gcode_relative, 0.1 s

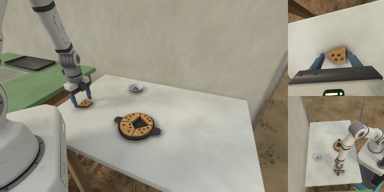R 242 394 26, 0 0 -100, 83 55 0, 75. Base. Camera 270 -317 469, 34 76 -56, 90 -43 -3

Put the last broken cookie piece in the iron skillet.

G91 G1 X-0.4 Y0.2 Z0.2 A0.2 B-0.1 C0.0 S75.1
